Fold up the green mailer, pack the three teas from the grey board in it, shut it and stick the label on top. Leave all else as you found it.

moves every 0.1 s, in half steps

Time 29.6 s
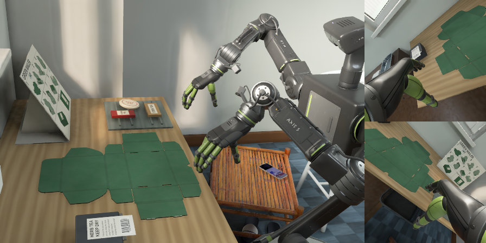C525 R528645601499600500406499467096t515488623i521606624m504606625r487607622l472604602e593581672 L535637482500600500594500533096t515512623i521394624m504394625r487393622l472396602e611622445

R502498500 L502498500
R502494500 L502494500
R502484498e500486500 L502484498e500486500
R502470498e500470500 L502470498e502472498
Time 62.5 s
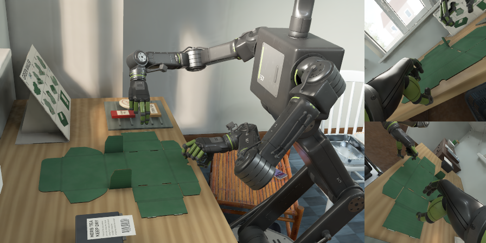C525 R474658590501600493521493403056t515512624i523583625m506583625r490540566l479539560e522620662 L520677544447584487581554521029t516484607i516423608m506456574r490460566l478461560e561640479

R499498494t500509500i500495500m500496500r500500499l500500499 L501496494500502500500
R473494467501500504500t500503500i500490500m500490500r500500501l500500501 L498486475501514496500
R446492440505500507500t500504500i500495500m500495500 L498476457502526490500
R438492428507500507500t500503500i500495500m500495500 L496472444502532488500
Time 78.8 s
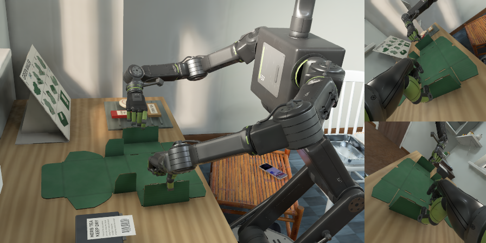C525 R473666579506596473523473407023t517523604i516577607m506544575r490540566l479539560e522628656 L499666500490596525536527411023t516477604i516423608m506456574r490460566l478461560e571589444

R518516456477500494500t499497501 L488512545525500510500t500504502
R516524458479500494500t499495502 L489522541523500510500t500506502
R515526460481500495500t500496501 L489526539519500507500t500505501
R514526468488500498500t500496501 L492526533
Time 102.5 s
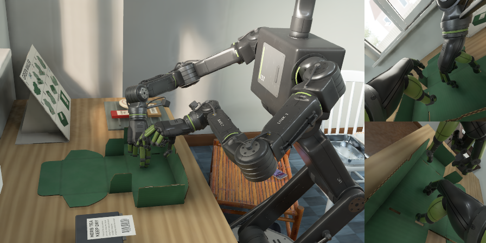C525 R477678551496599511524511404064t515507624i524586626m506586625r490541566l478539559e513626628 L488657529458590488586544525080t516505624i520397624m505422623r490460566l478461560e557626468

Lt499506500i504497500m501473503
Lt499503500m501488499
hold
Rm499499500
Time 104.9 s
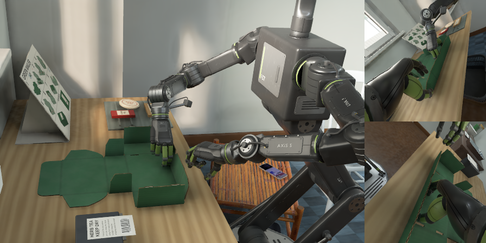C525 R496679555497599511521512403061t515508624i524581625m506585625r490541566l479539559e518631641 L526660504472594521574535443046t515483624i523422625m506422625r490460566l479461560e608590436

Rm500506501 L524520492495510493500
Ri500510500 L511512498
Ri500511500
Ri500511500
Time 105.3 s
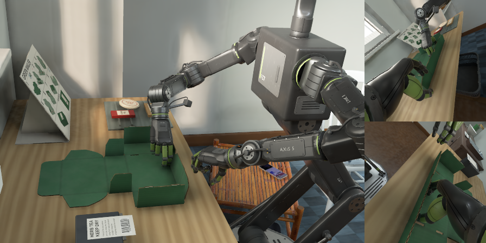C525 R496678555497599511521512403062t515508624i524582625m506586625r490541566l479539559e518630641 L530662503475595520573532439046t515483624i523422625m506422625r490460566l479461560e608587436

Ri500512500
Rm500505502
Ri499513500
Rm501504502
Ri499514500
Ri499514499 L496500499
Ri499515499
Rm501503501
Ri499516498
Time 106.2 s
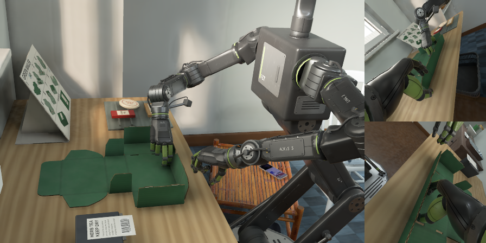C525 R496678555496599511521511403063t515508624i524584626m506587625r490541566l478539559e518630641 L530662503476595520573531439046t515483624i523422625m506422625r490460566l479461560e608587436

L496510501502496500500
Rm501502501 L496520499504494503500
Ri499515498 L497526495503492505500
L495526495503492505500
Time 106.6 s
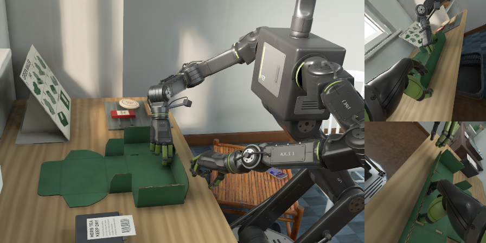C525 R496678555496599511521511403064t515508624i524586625m507587625r490541566l479539559e518630641 L529666503472594521575535443046t515483624i523422625m506422625r490460566l479461560e610593436

L496528497503492505500
Ri499513499 L494526499503492507500
Rm500501502 L494526497503490505500
L494528499505490505500e517540509
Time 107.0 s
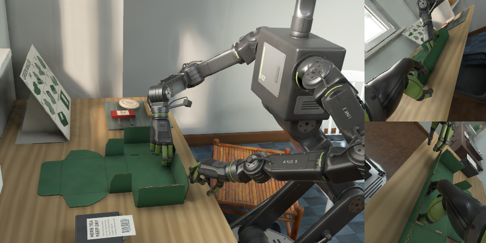C525 R496678555496599511521511403065t515507624i523588625m507587625r490541566l479539559e518631641 L528672503468592521576538448046t515483624i523422625m506422625r490460566l479461560e613601437

Ri499512500 L494532499505490507500e518544511
Rm500501502 L482524497503490505500
Ri500511500 L465510494500488502500
Rm500501502 L452500495498484500500
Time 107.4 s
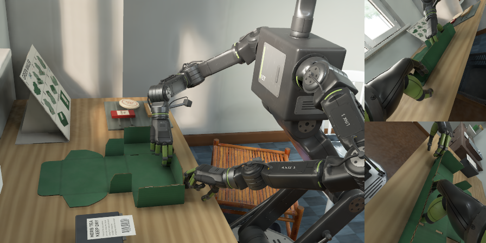C525 R496678555496599511521511403065t515507624i523587626m506587626r490541566l479539559e518631641 L523676502463591520580542457046t515483624i523422625m506423625r490460566l479461560e614609439

Ri500511499 L449498501498476498500
Ri500510499 L452494510499470496500
Ri501510499 L458492519497468493500
Rm499501501 L465490526497470491500
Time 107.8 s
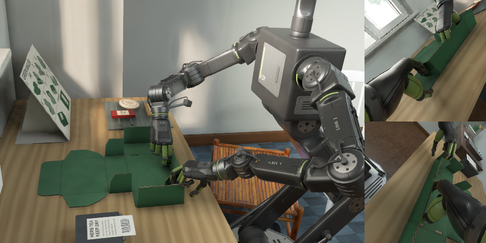C525 R496678555496599511521511403064t515507624i523587626m507586626r490541566l478539559e518631641 L514675504463592511589539475045t515483624i523424625m506423625r490460566l479461559e606615441

L474490532498470489500
L479488537498470489500
Ri501510499 L481486537498470489500
L487486540498470487500i501498500
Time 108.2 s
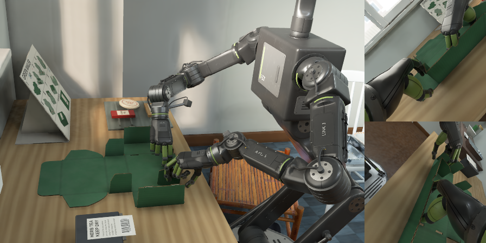C525 R496678555496599511521511403064t515507624i523587626m507586626r490541566l479539559e518631641 L510673510468595503594532493045t515483624i523424625m506422625r490460566l479461560e596624446

L494486544498470487500
Ri501509499 L500490535499480492500
hold
R503530507i502509499m499501501 L499500504500498498500i501499501
